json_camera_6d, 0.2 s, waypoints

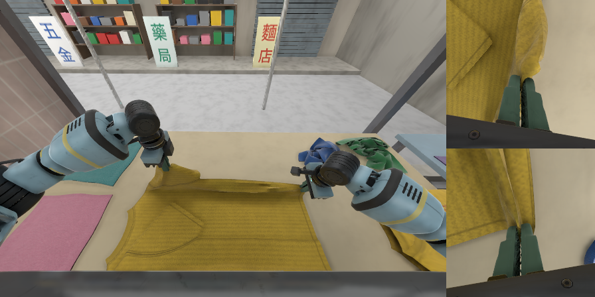R 313 154 585, 1 49 87, 1 -87 49, 4. L -200 64 530, 0 67 74, 1 -74 67, 4. Base. Head 0 45. Camera 1388, 0 -71 -71
{"right": {"position": [0.313, 0.154, 0.585], "rotation": [-1.000, -0.003, 0.013, 0.009, -0.871, 0.492], "gripper": 0.004}, "left": {"position": [-0.200, 0.064, 0.530], "rotation": [-1.000, -0.008, 0.006, 0.010, -0.744, 0.668], "gripper": 0.004}, "base": [0.000, 0.000, 0.000], "head": [0.000, 0.785]}

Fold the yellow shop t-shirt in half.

{"right": {"position": [0.313, 0.166, 0.572], "rotation": [-1.000, -0.004, 0.013, 0.009, -0.887, 0.461], "gripper": 0.005}, "left": {"position": [-0.201, 0.106, 0.488], "rotation": [-1.000, 0.001, 0.011, 0.007, -0.698, 0.716], "gripper": 0.007}, "base": [0.000, 0.000, 0.000], "head": [0.000, 0.786]}
